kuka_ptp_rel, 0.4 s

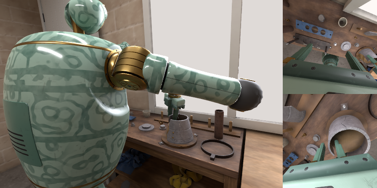R joints 64 60 -61 129 -140 104 65, 413 -216 104, 12 18 -98, -54 -81 -21, 32. L joints 127 29 -104 94 147 -107 96, 501 125 283, 0 0 -100, 0 -100 0, 110. Torso joints 277. Base. Camera -249 -481 371, 81 55 -19, 55 -83 -7

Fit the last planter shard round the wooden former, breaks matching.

R: PTP_REL {A1 2.21, A2 0.76, A3 1.17, A4 0.57, A5 2.35, A6 2.40, A7 -1.02}
